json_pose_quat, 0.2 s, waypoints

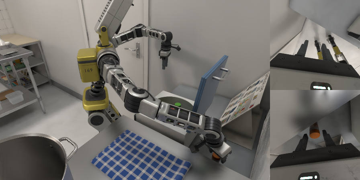R 447 -641 87, 39 11 -91, -27 96 0, 50. L 450 40 216, 0 0 -100, -59 -81 0, 46. Base. Camera 21 -1068 714, 16 85 -51, 98 -20 -3
{"right": {"position": [0.447, -0.641, 0.087], "rotation": [0.206, -0.135, 0.969, 0.029], "gripper": 0.050}, "left": {"position": [0.450, 0.040, 0.216], "rotation": [0.002, 0.951, -0.309, 0.000], "gripper": 0.046}, "base": [0.000, 0.000, 0.000]}

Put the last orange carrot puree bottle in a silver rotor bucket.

{"right": {"position": [0.446, -0.642, 0.076], "rotation": [0.206, -0.135, 0.969, 0.028]}}
